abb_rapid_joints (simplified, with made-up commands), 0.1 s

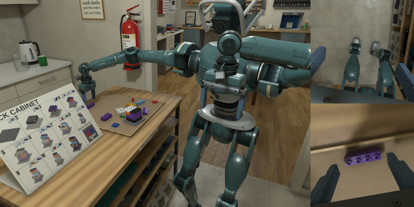R joints 92 81 -115 40 -71 75 29, 318 -747 58, 0 0 -100, -95 -30 0, 76. L joints 118 40 -93 108 -64 98 -110, 393 140 302, 0 0 -100, 0 -100 0, 110. Torso joints 427. Base. Camera 989 372 613, -69 -58 -43, -64 77 -1
T_ROB_R: MoveAbsJ [91.7,80.7,-115.2,39.9,-71.4,75.2,29.2], v10, fine, tool0;
T_ROB_R: g_MoveTo 75.8;
T_ROB_L: MoveAbsJ [118.3,39.5,-92.7,107.8,-64.4,97.8,-110.4], v10, fine, tool0;
T_ROB_L: g_MoveTo 110.0;
Set_torso [426.9];
Set_base [0.0,0.0,0.0];

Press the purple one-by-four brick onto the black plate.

T_ROB_R: MoveAbsJ [88.5,79.7,-115.5,38.6,-68.6,73.2,28.3], v150, fine, tool0;
